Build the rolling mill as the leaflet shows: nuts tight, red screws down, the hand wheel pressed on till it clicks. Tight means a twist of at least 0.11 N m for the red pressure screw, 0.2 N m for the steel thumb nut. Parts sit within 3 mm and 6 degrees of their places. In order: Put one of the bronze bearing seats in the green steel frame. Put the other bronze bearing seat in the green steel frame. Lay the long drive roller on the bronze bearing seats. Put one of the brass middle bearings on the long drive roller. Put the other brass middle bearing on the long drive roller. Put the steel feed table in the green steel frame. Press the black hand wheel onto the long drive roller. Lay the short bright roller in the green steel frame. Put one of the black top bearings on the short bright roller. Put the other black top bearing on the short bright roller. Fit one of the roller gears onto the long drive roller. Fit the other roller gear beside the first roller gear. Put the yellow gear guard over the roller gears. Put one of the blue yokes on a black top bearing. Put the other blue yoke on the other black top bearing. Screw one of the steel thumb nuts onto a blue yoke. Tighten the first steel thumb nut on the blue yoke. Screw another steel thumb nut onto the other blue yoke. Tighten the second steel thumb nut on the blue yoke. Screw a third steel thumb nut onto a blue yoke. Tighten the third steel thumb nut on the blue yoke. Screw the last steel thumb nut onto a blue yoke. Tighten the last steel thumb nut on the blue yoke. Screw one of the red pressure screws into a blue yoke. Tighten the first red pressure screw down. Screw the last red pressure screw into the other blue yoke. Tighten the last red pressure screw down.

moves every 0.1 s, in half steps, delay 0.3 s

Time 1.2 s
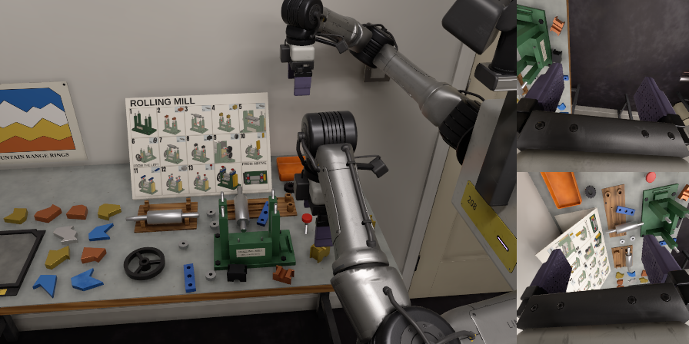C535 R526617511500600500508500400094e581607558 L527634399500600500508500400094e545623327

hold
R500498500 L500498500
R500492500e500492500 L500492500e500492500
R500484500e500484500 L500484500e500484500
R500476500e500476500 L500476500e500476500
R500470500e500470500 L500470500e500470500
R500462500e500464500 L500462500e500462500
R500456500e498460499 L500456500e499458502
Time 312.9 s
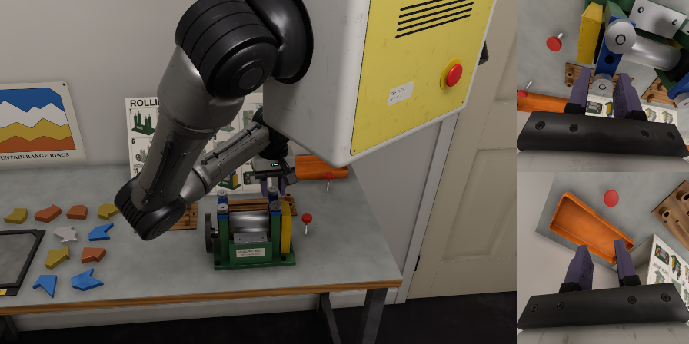C535 R551663530500600500440500420031e629596522 L509666465501600499403500474032e452630407

L500500500499398502500
L500500500502400501500
L501500498502406501500e567516468
L500500500500442500500
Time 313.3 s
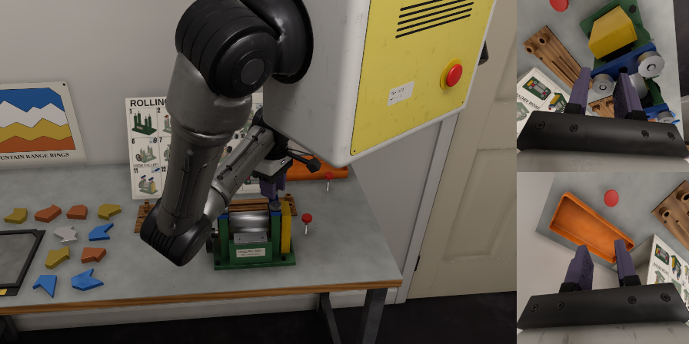C535 R551663530500600500440500420031e629596522 L509666465501600499451500413032e465637398

L501500503500480500500
hold
hold
L500500500500500500468
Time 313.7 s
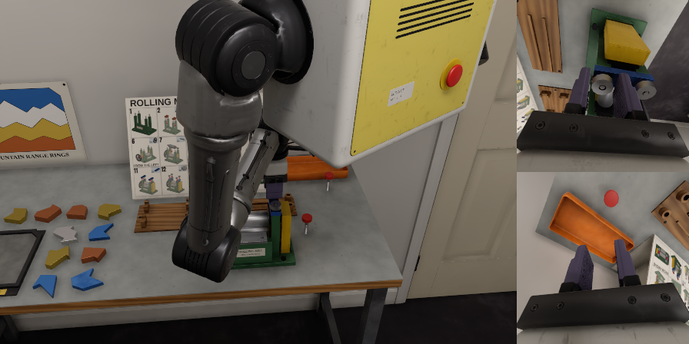C535 R551663530500600500440500420031e629596522 L509666464501600500510500400032e478640392

hold
hold
hold
hold
hold
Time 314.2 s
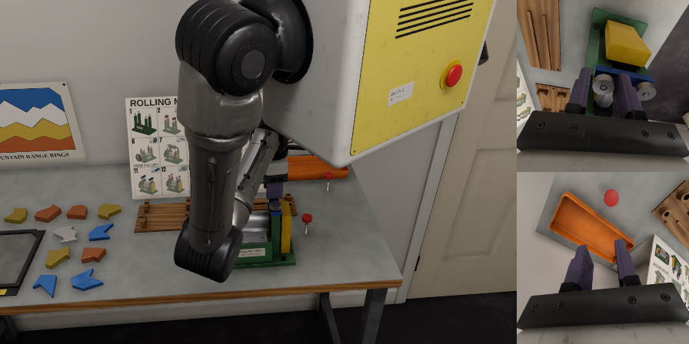C535 R551663530500600500440500420031e629596522 L509666465501600500514500401032e478641392

L499500502500508500500
L499500502502548501500
L501500503502588501500e432484530
L501500503502606501500
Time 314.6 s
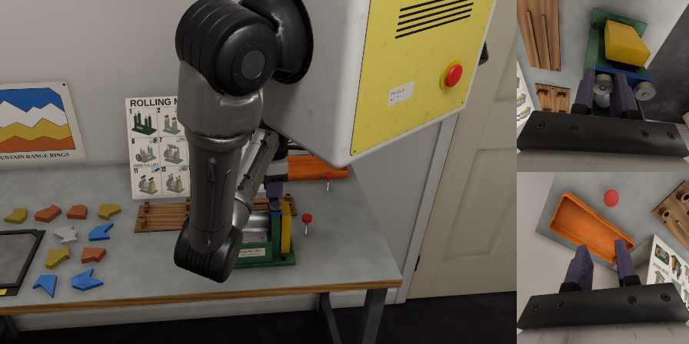C535 R551663530500600500440500420031e629596522 L509666465501600500514500401023e478641392

L501500503502610501500
L502500501502610501500
L502500501500610500500e432466546
L502500501500610500500
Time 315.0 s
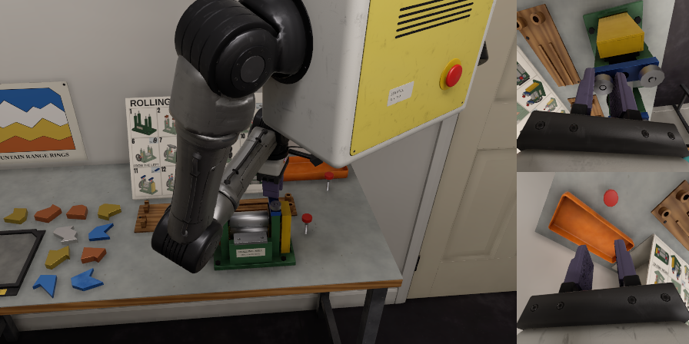C535 R551663530500600500440500420031e629596522 L509666465500600500460500409023e467638397

L502500501501610498500
L502500501501610498500
L502500501500610500500
L502500501500610500500
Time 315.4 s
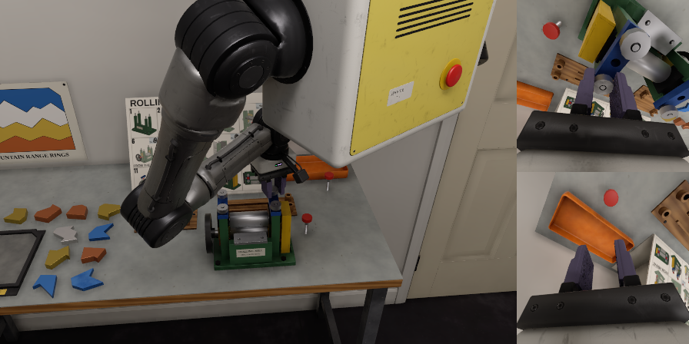C535 R551663530500600500440500420031e629596522 L509666465500600500409500459023e452631407

L500500500501610498500e461452551
L500500500501608498500
L500500500500608500500
L502500501502610501500
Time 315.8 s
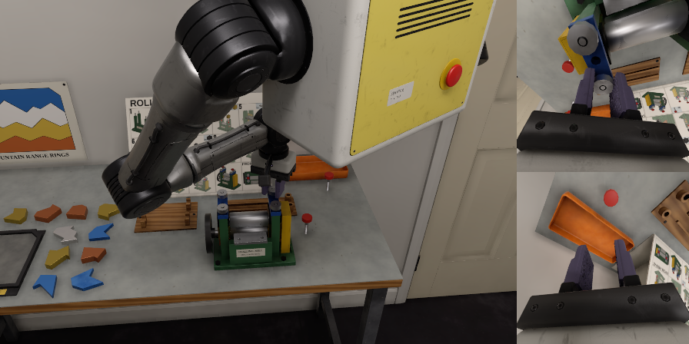C535 R551663530500600500440500420031e629596522 L509666465500600500408500540023e443622417

L502500501502610501500
L502500501500608500500
L500500500500608500500
L502500501503610499500
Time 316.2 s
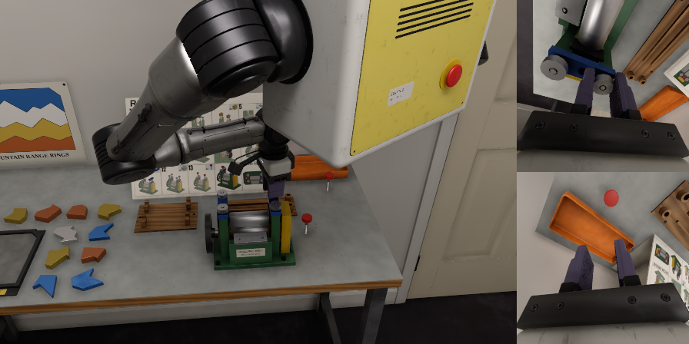C535 R551663530500600500440500420031e629596522 L509666465500600500478500598023e437612428

L502500501503608499500
L502500501500608500500
L502500501500610500500
L502500501501610498500e509440552
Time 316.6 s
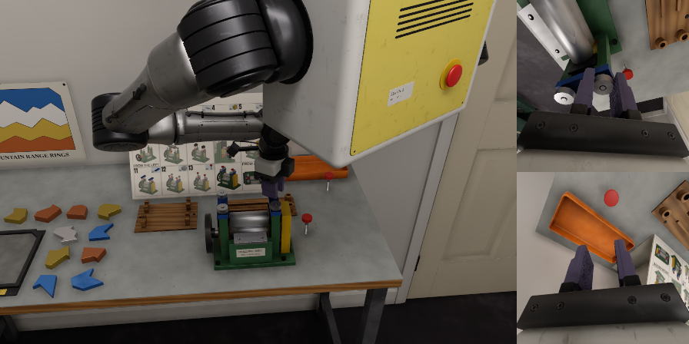C535 R551663530500600500440500420031e629596522 L509666465500600500558500582023e434601438

L502500501501608498500
L502500501503608499500
L502500501503608499500
L502500501500608500500
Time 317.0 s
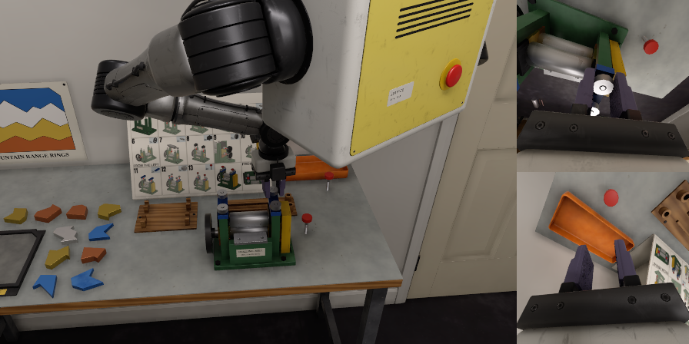C535 R551663530500600500440500420031e629596522 L509666465500600499599500512023e435589449

L502500501500608500500
L502500501502608501500
L502500501503602499500
L502500501501564498500
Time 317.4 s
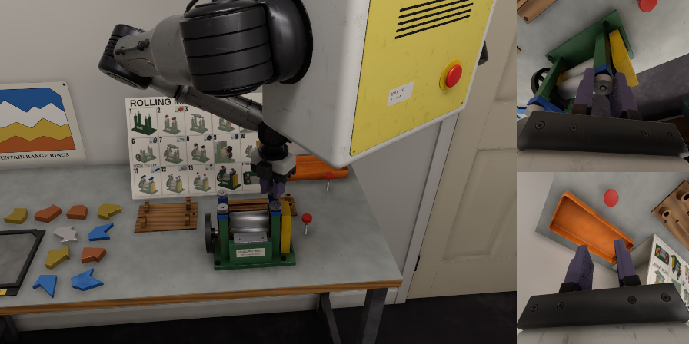C535 R551663530500600500440500420031e629596522 L509666465500600499576499435023e440576459

L502500501500522500500
hold
hold
L502500501500500500514
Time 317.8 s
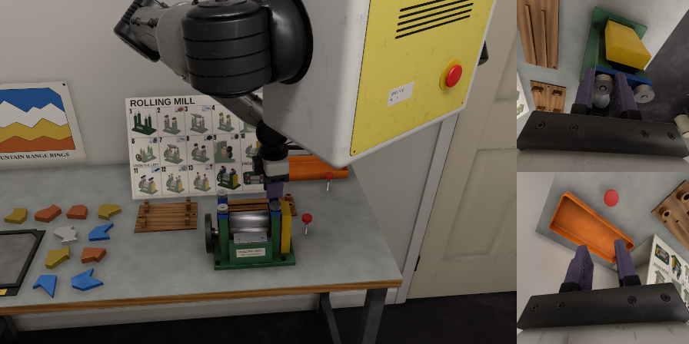C535 R551663530500600500440500420031e629596522 L509666465500600500518500402023e447566467

L502500501500500500509
hold
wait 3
L498500499500476500500
L500500500500434500500e468538472
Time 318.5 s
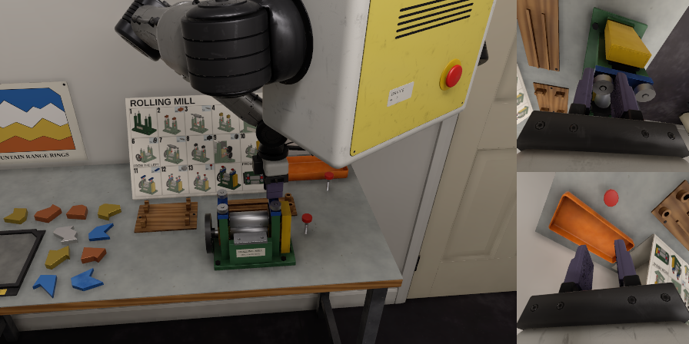C535 R551663530500600500440500420031e629596522 L509666465500600500516500401026e448566467

L498500499500406500500
L498500499500398500500
L500500500500398500500
L502502501500398500500
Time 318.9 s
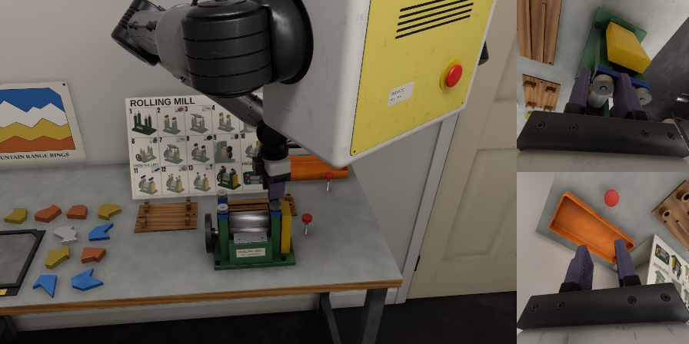C535 R551663530500600500440500420031e629596522 L509666465501600500539500408032e445569464

L500502500500398500500
L500500500500398500500
L500500500500398500500
L500500500500398500500
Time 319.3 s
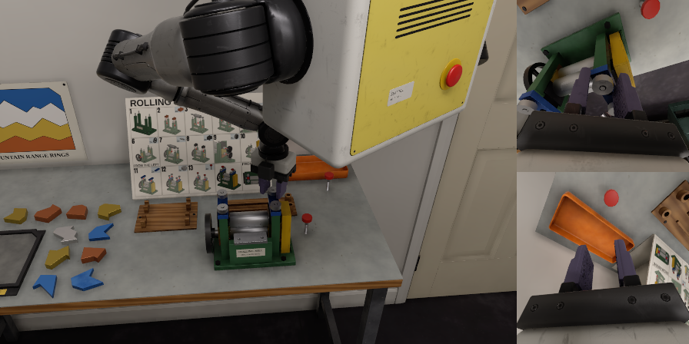C535 R551663530500600500440500420031e629596522 L509666465501600500593499462032e438581455

L500500500498398499500
L500500500498398499500
L500502500499398502500
L501502498499398502500
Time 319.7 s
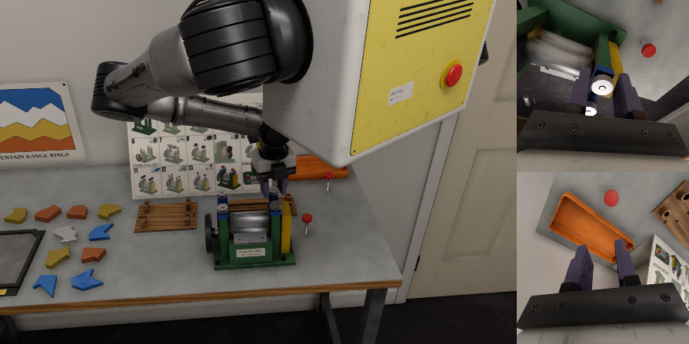C535 R551663530500600500440500420031e629596522 L509666465500600500596500529032e434592446

L501500498500398500500
L500500500500398500500
L500500500500422500500
L500502500500464500500
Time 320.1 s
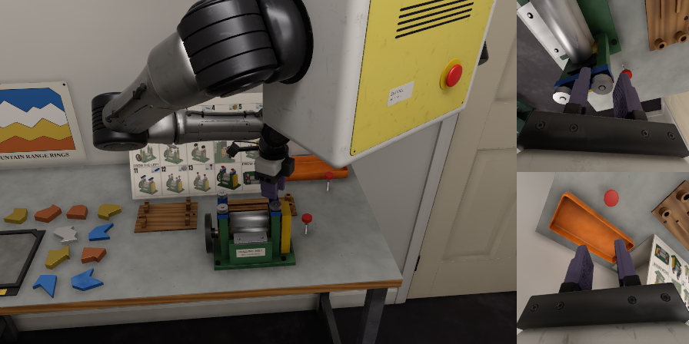C535 R551663530500600500440500420031e629596522 L509666465500600499538501593032e434603436

hold
hold
hold
L500498500500500500468
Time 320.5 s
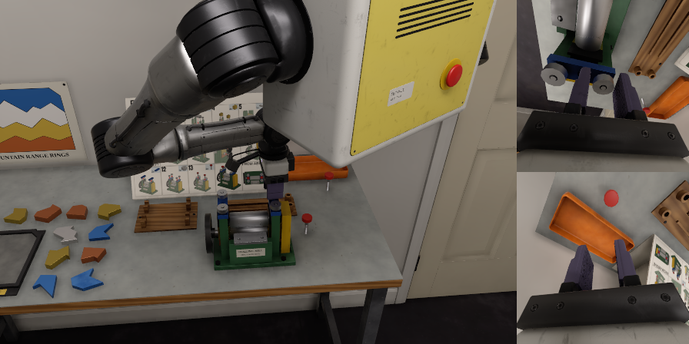C535 R551663530500600500440500420031e629596522 L509666465501600500484501599032e436611428

hold
L500500500
hold
hold
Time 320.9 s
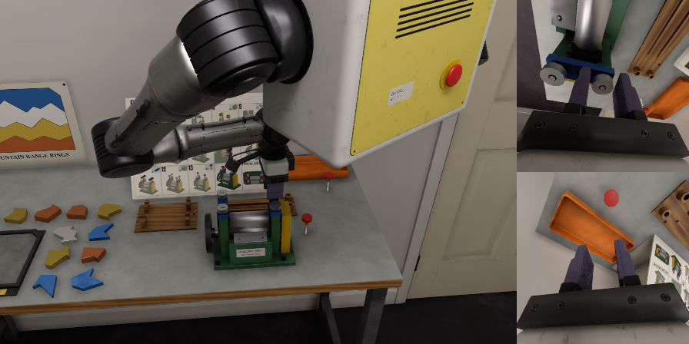C535 R551663530500600500440500420031e629596522 L509666465501600500483500599032e436611428

hold
hold
hold
L500500500502522501500
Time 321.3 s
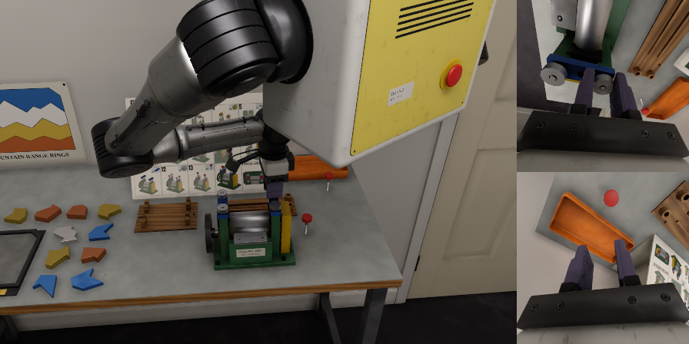C535 R551663530500600500440500420031e629596522 L509666465501600500483501599024e436611428

L500500500502558501500
L502500501500584500500
L502500501500592500500
L502500501502594501500
L502500501502592501500
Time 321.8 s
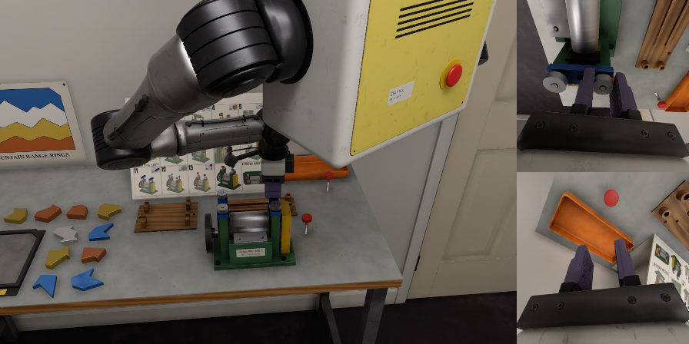C535 R551663530500600500440500420031e629596522 L509666465500600500512500599023e435608431

L502500501500592500500
L502500501501592498500
L502500501501592498500
L502500501501592498500
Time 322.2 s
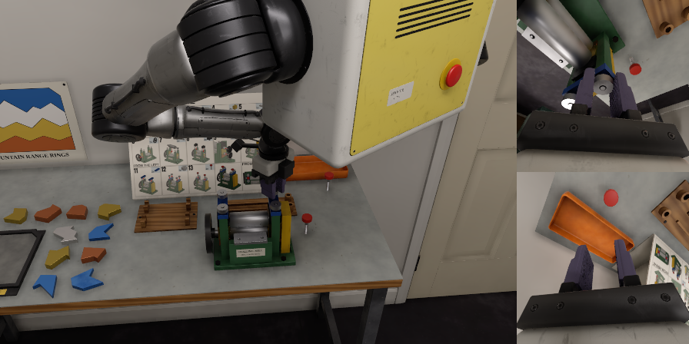C535 R551663530500600500440500420031e629596522 L509666465500600500574500567023e434599440

L502500501500592500500
L502500501502594501500
L502500501503574499500
L501500498500536500500
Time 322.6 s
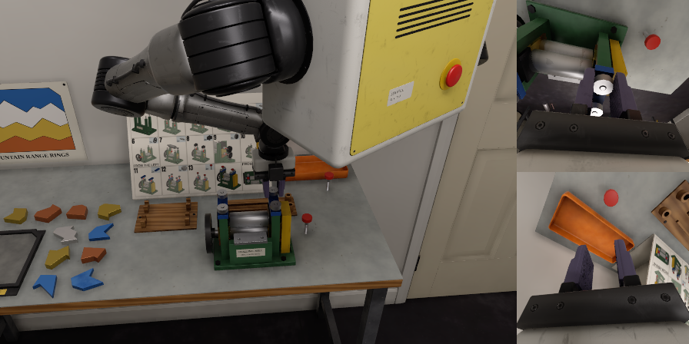C535 R551663530500600500440500420031e629596522 L509666465500600499600500504023e435589449

hold
hold
L500500500498502499514
L500500500498502499506
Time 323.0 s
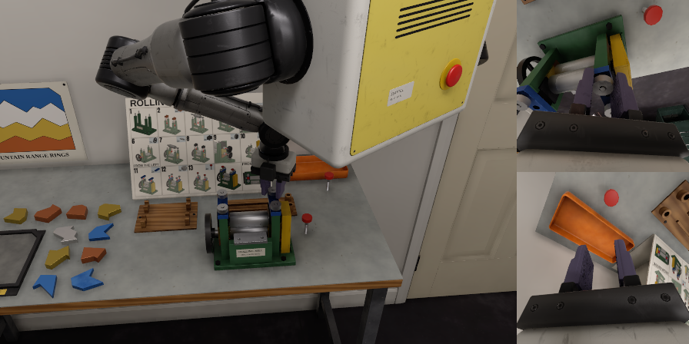C535 R551663530500600500440500420031e629596522 L509666465500600500593500463025e437582455

L500500500500500500500
hold
hold
hold
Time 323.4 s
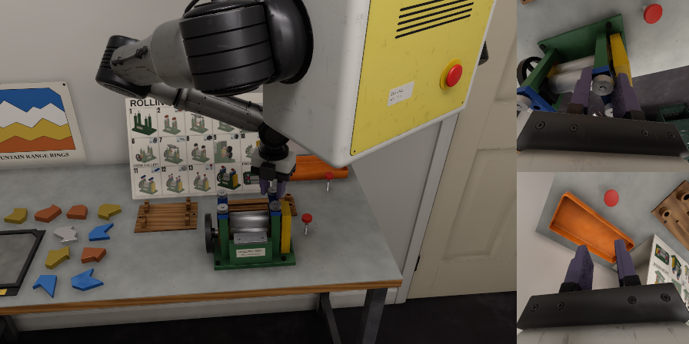C535 R551663530500600500440500420031e629596522 L509666465500600499592500462029e437582455

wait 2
R500508496500486500510 L500484500
R503516490500468500500 L498466499500498500500
R505526484500448500500 L483450497500488500500
R507534481500432500500 L467444493500474500500
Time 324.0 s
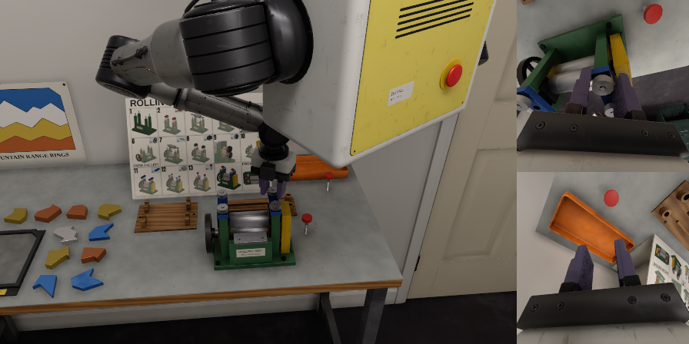C535 R551664530500600500441500419031e629596522 L509666465500600500593500462031e437582455

R506538478500424500500 L441458486500454500500
R506538478500424500500 L419482481500436500500
R505542480500428500500 L411492478500428500500
R506546482500436500500 L410494476500426500500
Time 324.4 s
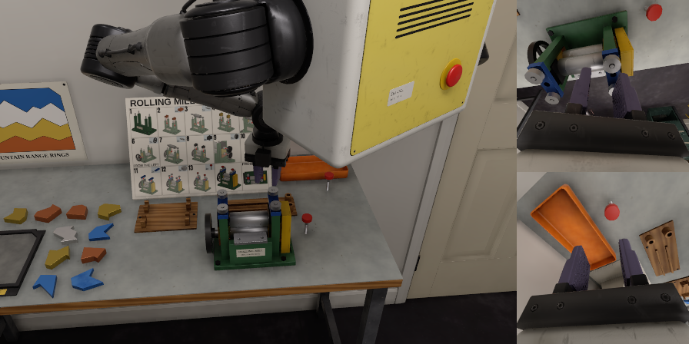C535 R552670526500600500481500402041e629597522 L504655464500600500597500476031e432576453

R504546489500460500500 L411494478500428500500
R501540494 L410494480499428502500
R501522498500498500500 L411494478499428502500
R502506501 L411492478500428500500
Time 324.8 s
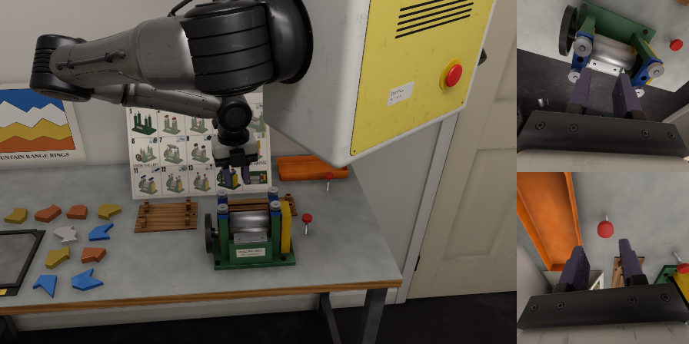C535 R553680523500600500531500405041e627598521 L484653459501600500595499530031e416574435

L411492478500428500500
L411494478500428500500
L411494478500428500500e478476415
L413492479500430500500e485478422
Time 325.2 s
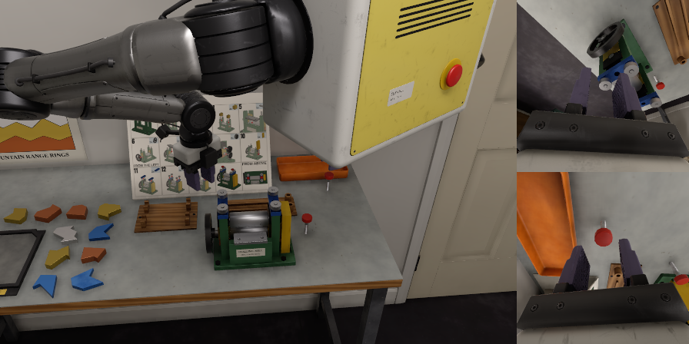C535 R553684522500600500534500406041e626600521 L464651454500600500565500576031e405572413

L418492482500434500500e490482429
L429496482500442500500
L447496488499458502500
L467498493500474500500
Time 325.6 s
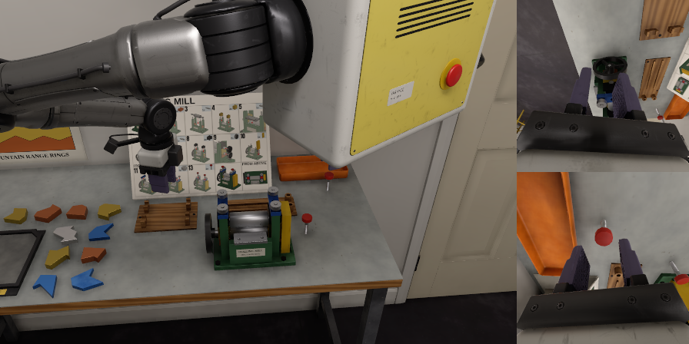C535 R553684522500600500533500406041e626600521 L445649449500600500516500599031e400568394

L485498498500488500500
hold
L500500500
L500500500500500500500
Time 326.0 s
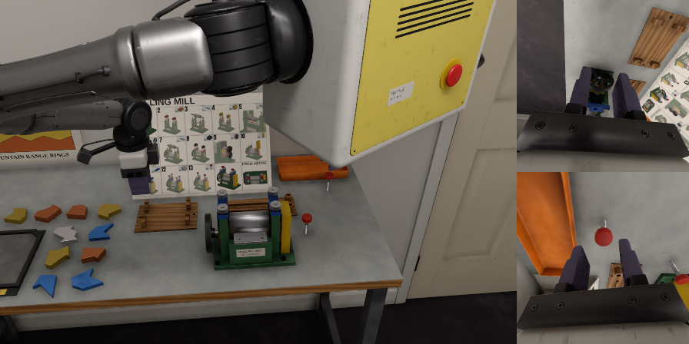C535 R553684522500600500533500406041e626600521 L435649447500600500487500599031e399566384

R498502499
R498514499 L500500500
R498530499499498502500
R499540497
R501542498e484516495
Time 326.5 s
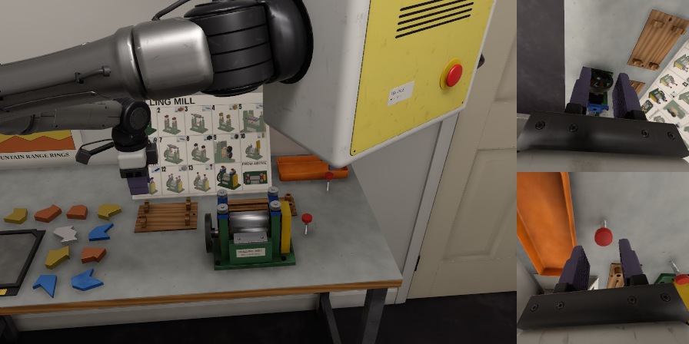C535 R553684522500600500533500406041e626601521 L435649447500600500487500599031e399565383

R500538500
R499530502
R501518498
hold
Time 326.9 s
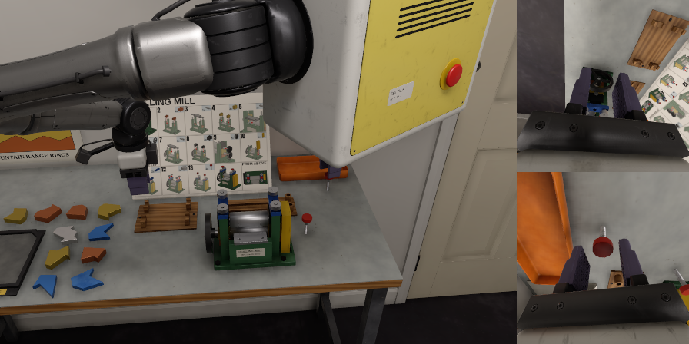C535 R553691522500600500534500406041e623604519 L435649447500600500487500599031e399565383

hold
R499500502
R499500502500500500460
hold
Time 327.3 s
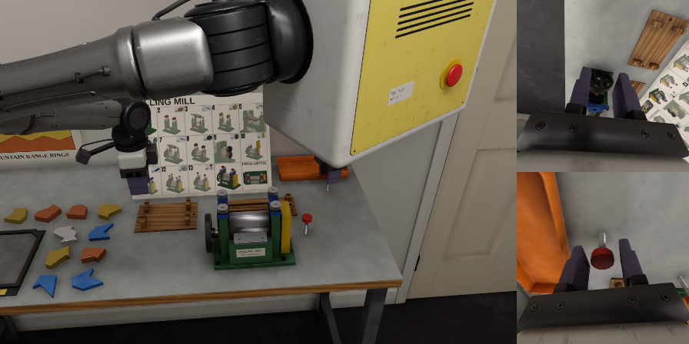C535 R553696522500600500534500406041e622606518 L435649447500600500487500599031e399565383

hold
hold
hold
hold
hold
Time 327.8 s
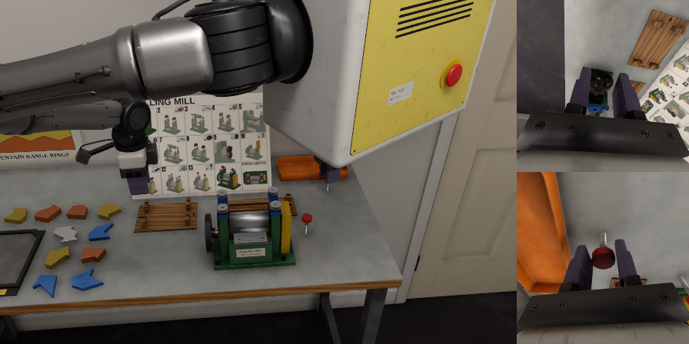C535 R553696522500600500534500406028e622606519 L435649447500600500487500599031e399565383

hold
R500484500
R501464498
R498440496500492500500
R491422488500480500500
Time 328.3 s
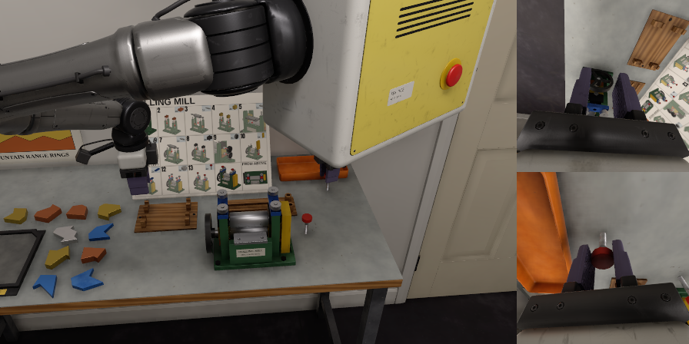C535 R553696522500600500534500406026e622606519 L435649447500600500487500599031e399565383

R479408472500460500500
R470402457500440500500
R465400449498430499500
R466402448498426499500
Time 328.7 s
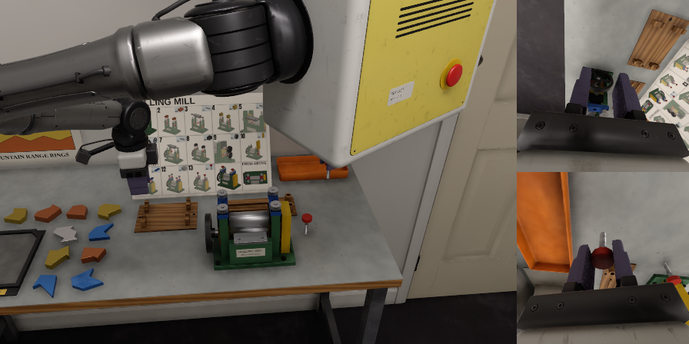C535 R552684520499600500541500409026e625600521 L435649447500600500487500599031e399565383

R464412447500424500500
R464428447500426500500
R462446446498426499500
R463462448500426500500e438500524
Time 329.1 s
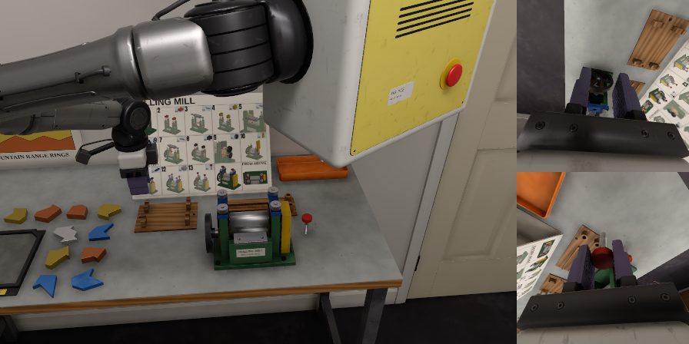C535 R544659509499600500584501445026e623595527 L435649447500600500487500599031e399565383

R463476448500426500500
R464484447500426500500 L500500500
R464492447498426499500
R464496447498426499500
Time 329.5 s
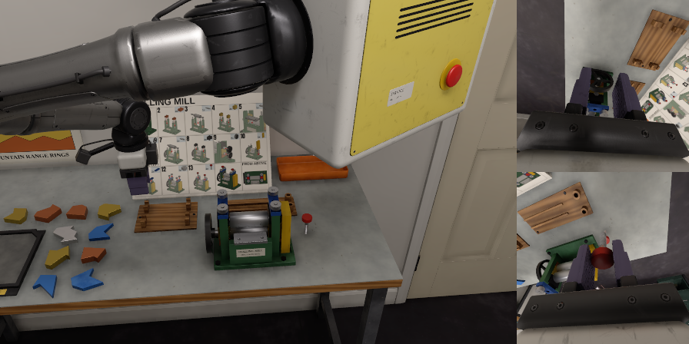C535 R536648497499600500600501499026e611594532 L435649447500600500487500599031e399566383

R463498448500426500500
R466500448500426500500
R466500448500428500500
R463500448499428502500
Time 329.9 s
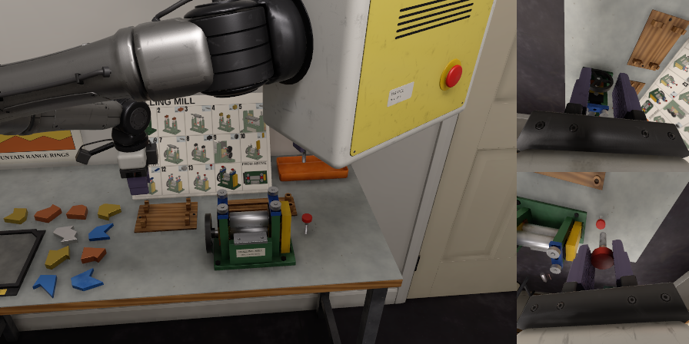C535 R528647485500600500584500554026e595596534 L435649447500600500487500599031e399566383

R463500448497426501500
R466498448498426499500
R466498448500426500500
R464502447500428500500
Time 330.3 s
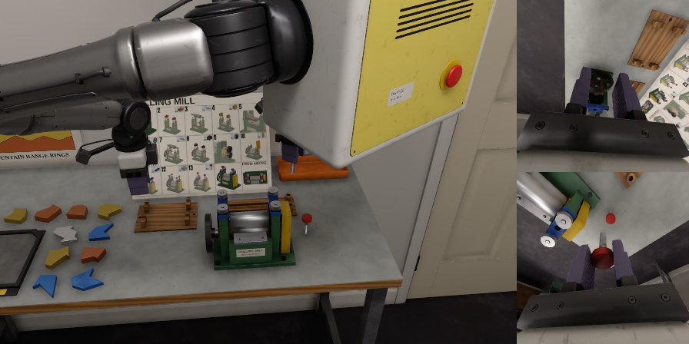C535 R520647474500600500542500591026e578597534 L435649447500600500487500599031e399566383

R468512451498434499500
R473522459498442499500
R484530477499464502500
R493532492
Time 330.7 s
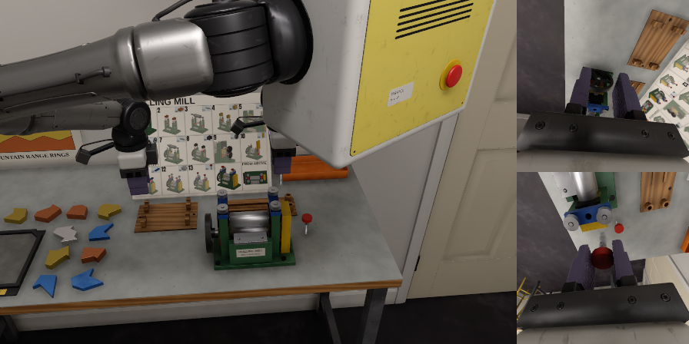C535 R513647462501600500488500599026e559595531 L435649447500600500487500599031e399566383

R500522500
hold
hold
hold
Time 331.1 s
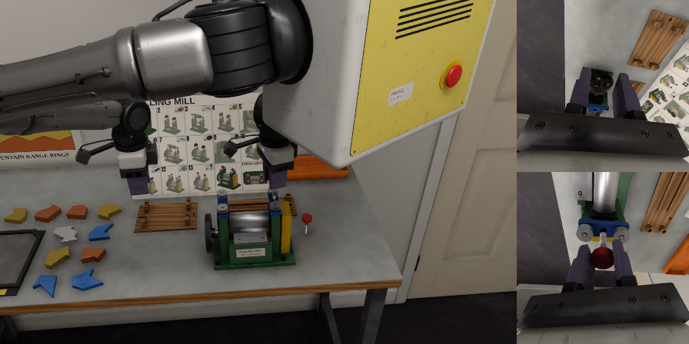C535 R510654458501600500466500594026e551595527 L435649447500600500487500599031e399566383

R500504500
R499512502499500497500
R499516502
R500516500
R502516501
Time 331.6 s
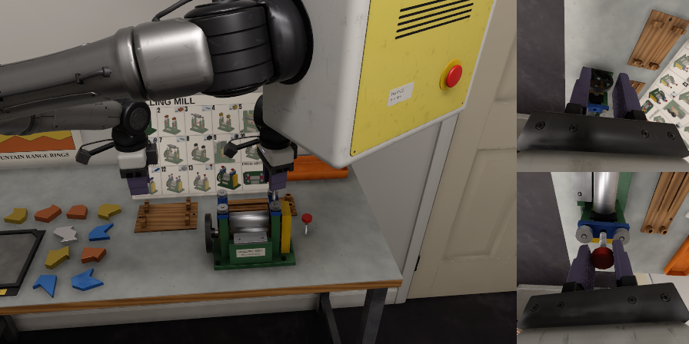C535 R509655458500600500466500594026e551596527 L435649447500600500487500599031e399566383

R500516500
R500510500
hold
hold
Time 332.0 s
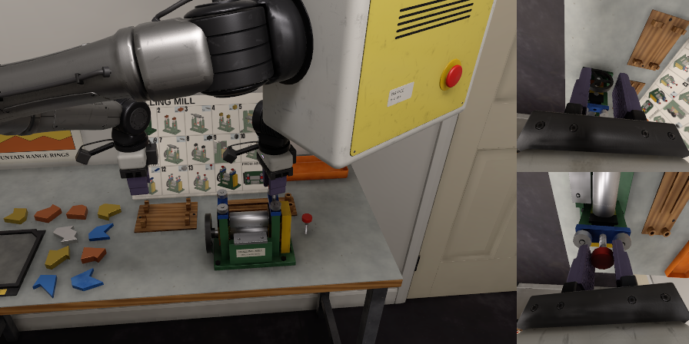C535 R509658458501600500466501594026e552597526 L435649447500600500487500599031e399566383

R500500500502540501500e522526490
R500500500502582501500
R500500500502596501500
R499500502503598499500
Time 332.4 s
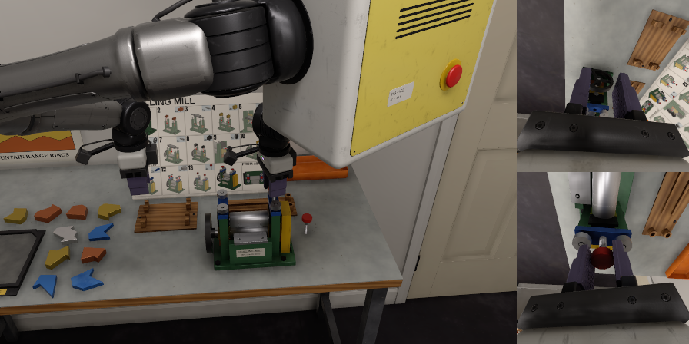C535 R510659458502600500466501594026e552598526 L435649447500600500487500599031e399566383

R499500502501598498500
R499500502502596501500
R499500502503596499500
R499500502503598499500e537548461
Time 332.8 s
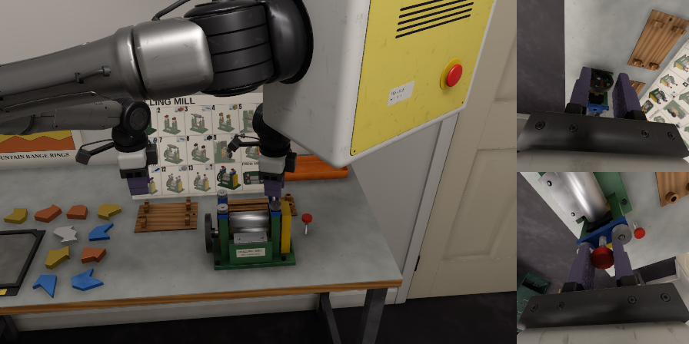C535 R509659458501600500524500597027e560607522 L435649447500600500487500599031e399565383

R499500502503598499500
R499500502503596499500
R501500503501596498500
R501500503501596498500
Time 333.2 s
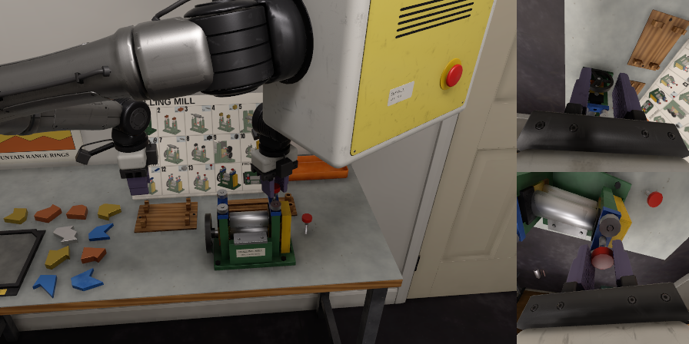C535 R509659458501600500583499555027e568617514 L435649447500600500487500599031e399566383

R501500503503598499500
R502500501503598499500
R502500501501596498500
R502500501501596498500
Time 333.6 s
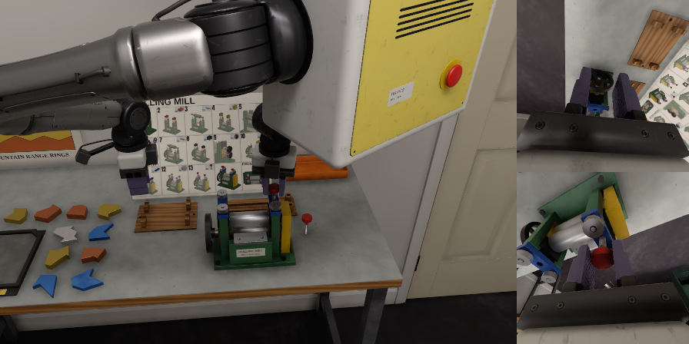C535 R509659458501600500599499484026e575626505 L435649447500600500487500599031e399566383

R502500501503596499500e523532428
R502500501503590499500
R502500501500554500500
R502500501500518500500
